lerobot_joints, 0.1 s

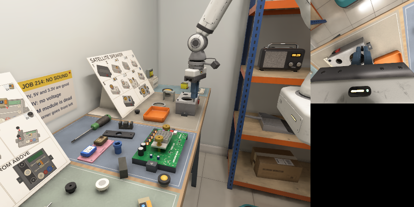R joints 6 31 121 0 27 -166, 502 -44 98, 0 0 -100, 34 94 0, 7. Torso joints 592. Base. Camera 397 748 357, 32 -88 -35, -94 -34 -1
{"j1.pos": 5.7, "j2.pos": 31.5, "j3.pos": 121.3, "j4.pos": 0.4, "j5.pos": 27.2, "j6.pos": -166.0, "grip.pos": 7, "t1.pos": 591.8, "forward.pos": 0.0, "left.pos": 0.0, "turn_left.pos": 0.0}

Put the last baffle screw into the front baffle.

{"j1.pos": 5.7, "j2.pos": 32.2, "j3.pos": 121.3, "j4.pos": 0.4, "j5.pos": 26.6, "j6.pos": -166.0, "grip.pos": 0, "t1.pos": 591.8, "forward.pos": 0.2, "left.pos": 0.0, "turn_left.pos": 0.0}
